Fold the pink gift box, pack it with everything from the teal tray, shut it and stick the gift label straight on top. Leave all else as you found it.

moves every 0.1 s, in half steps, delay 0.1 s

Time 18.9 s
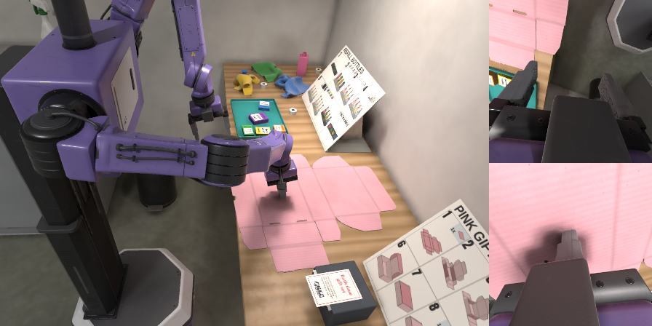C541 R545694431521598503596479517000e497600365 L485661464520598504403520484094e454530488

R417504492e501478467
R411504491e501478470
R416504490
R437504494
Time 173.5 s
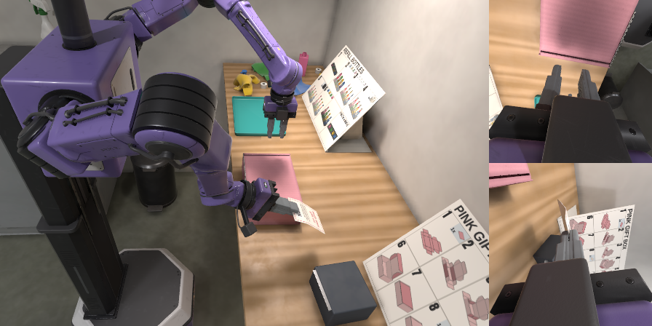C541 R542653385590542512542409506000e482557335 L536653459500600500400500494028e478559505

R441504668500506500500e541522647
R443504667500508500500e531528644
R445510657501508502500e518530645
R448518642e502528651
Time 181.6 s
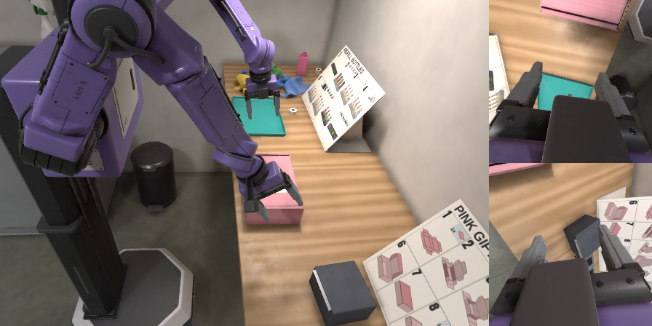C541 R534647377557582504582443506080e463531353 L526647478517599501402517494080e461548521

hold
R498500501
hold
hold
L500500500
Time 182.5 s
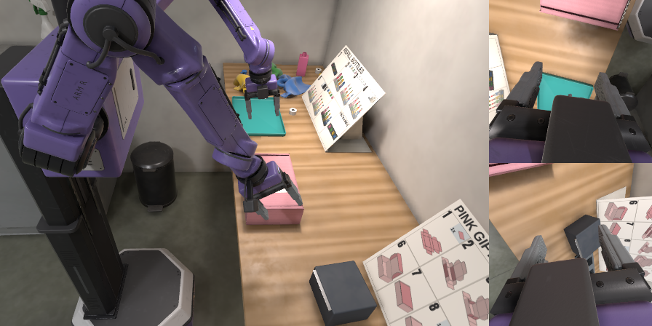C541 R534647377557582504582443506080e463531353 L526647478517599501402517494080e461548521

hold
hold
hold
hold
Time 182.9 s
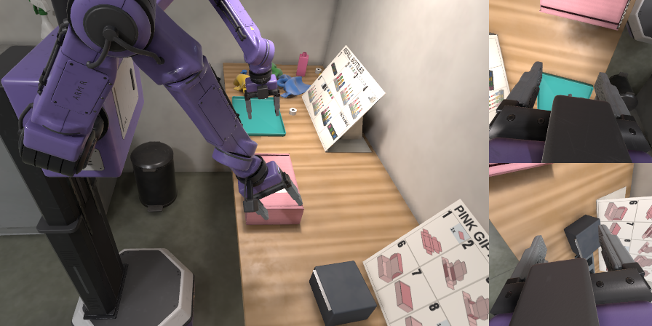C541 R534647377557582504582443506080e463531353 L526647478517599501402517494080e461548521

done
